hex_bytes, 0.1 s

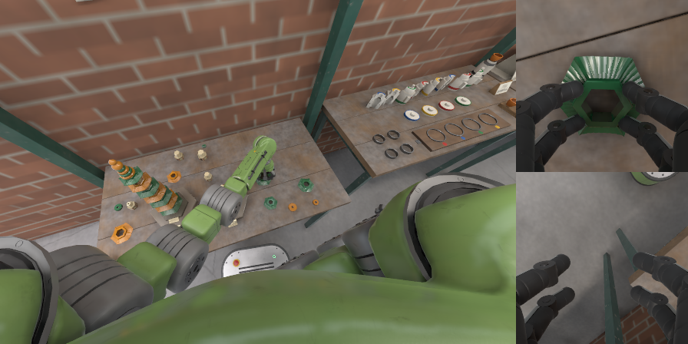R 477 638 143, 0 100 0, -89 0 46, 57, tips 18 -37 146, 18 36 147, -18 36 146, -18 -36 147. L 28 805 425, 1 100 0, -100 1 -4, 34, tips 19 25 146, 18 -25 146, -18 -24 146, -18 25 145. Base. Camera 830, 0 87 49, 100 0 0

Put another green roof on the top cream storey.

8008008008008008008B880080080080080080080080080080080080083C8187187F68037C7D83800800800800800800800800800800800800800800800
